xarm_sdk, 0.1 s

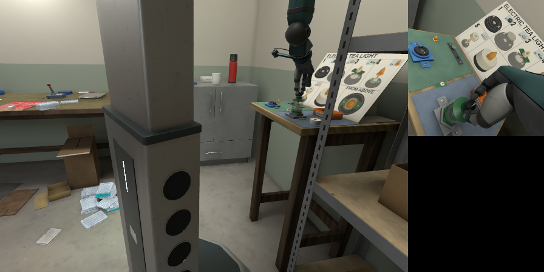R 568 3 907, 0 0 -100, 100 -2 0, 14, tips 14 26 124, 17 64 126, 7 45 69. Base. Camera -270 -431 1034, 58 73 -36, 79 -61 2
arm.set_servo_cartesian([568.1, 2.5, 907.1, 179.9, 0.1, 88.6])
arm.set_gripper_position(121)
arm.move_thumb(14.4, 25.8, 124.4)
arm.move_index(17.1, 63.9, 125.8)
arm.move_middle(6.6, 45.1, 69.1)
base.move(0.0, 0.0, 0.0)

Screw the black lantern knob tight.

arm.set_gripper_position(53)
arm.move_thumb(0.7, 32.0, 124.4)
arm.move_index(29.5, 58.3, 125.8)
arm.move_middle(6.6, 45.0, 68.7)
